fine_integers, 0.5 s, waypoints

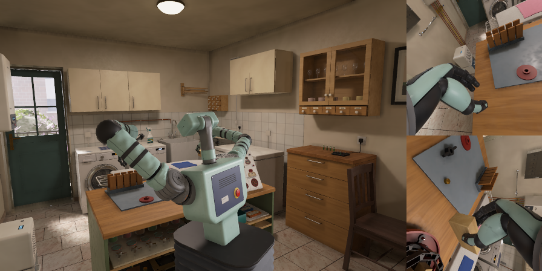R 538 -561 1119, 37 -42 -83, 58 80 -15, 22, tips 13 23 104, 17 57 105, 3 57 105. L 497 121 1169, -7 -27 -96, -98 -15 12, 30, tips 12 -18 104, 18 -60 105, 3 -61 105. Base. Camera -601 870 1474, 61 -78 -12, -79 -62 -1
53817,-56103,111916,7445,25021,-4184,2153,1279,2270,10416,1707,5700,10506,339,5667,10491,49743,12127,116915,21953,-18650,1755,2970,1219,-1827,10409,1783,-6026,10530,334,-6088,10513,0,0,0

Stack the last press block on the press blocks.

53611,-57871,112383,7578,24913,-4270,679,1381,3776,10002,1679,4686,10218,362,5097,10303,49762,12172,116918,21949,-18644,1749,2978,1231,-1890,10408,1779,-5988,10526,337,-6092,10509,1,1,0
